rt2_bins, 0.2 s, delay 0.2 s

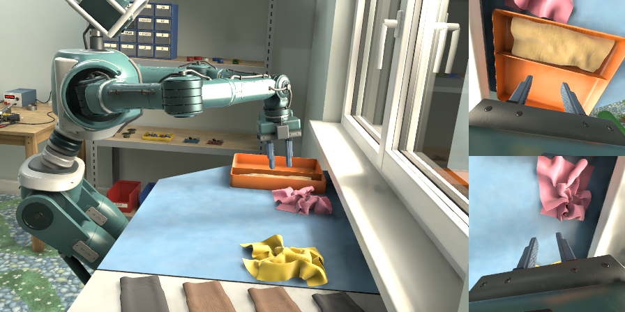R 533 -301 887, 14 -3 -99, 99 0 14, 36. L 606 -22 856, 13 -4 -99, -96 25 -14, 56. Base. Camera 171 -1443 1242, 19 94 -28, 98 -18 6

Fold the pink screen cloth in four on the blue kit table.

0 133 146 128 128 128 134 170 128 148 128 129 128 134 125 128 120 124
